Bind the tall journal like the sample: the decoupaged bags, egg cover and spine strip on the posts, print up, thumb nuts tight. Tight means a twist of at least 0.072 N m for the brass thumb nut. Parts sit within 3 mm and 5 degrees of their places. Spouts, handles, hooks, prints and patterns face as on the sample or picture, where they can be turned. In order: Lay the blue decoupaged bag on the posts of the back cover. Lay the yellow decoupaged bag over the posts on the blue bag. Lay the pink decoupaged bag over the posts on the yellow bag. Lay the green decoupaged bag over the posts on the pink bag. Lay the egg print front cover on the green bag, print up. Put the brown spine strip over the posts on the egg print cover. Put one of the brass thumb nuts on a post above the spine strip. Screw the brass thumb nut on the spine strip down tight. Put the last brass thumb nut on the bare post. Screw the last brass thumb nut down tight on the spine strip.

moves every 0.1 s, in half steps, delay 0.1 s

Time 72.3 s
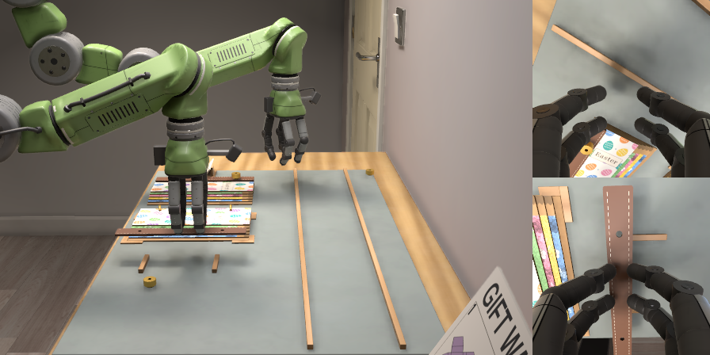C518 R466607519500600500498500400010t518488647i518514647m482514647r482485647e392563505 L510605613500600500549500413030t518523647i518477647m482477647r482523646e434557606

R502498607502502501500
R499502606
R499502606
R499506598
R500510587
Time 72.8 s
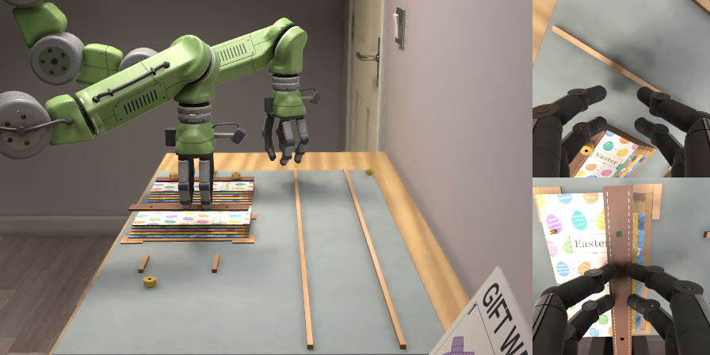C518 R467607545499600500498500400010t518488647i518514647m482514647r482485647e399564513 L510606613500600500549500413030t518523647i518477647m482477647r482523646e434557606

R501516564
R501518541
R499512519
hold
hold
